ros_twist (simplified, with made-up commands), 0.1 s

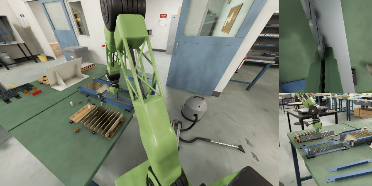R 714 48 68, 2 1 -100, -63 78 0, 3. Base. Camera 18 156 628, 72 -35 -60, -44 -90 0

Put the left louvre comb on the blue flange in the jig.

twist: {linear: {x: 0.002, y: 0.002, z: -0.023}, angular: {x: 0.00, y: 0.00, z: 0.00}}
gripper: {position: 0.000}
cmd_vel: {linear: {x: 0.000, y: 0.000}, angular: {z: 0.00}}
